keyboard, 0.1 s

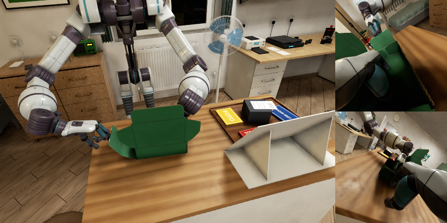R -327 580 604, 35 93 5, 93 -36 12, 30, tips 22 23 153, 22 93 154, 9 54 93. L -51 618 629, -1 100 4, 97 0 22, 61, tips 21 -2 153, 21 -113 154, 9 -54 91. Base. Camera 640, -3 57 82, 100 5 0

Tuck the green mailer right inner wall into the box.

R> d6 r4 l2 x1 L> x2
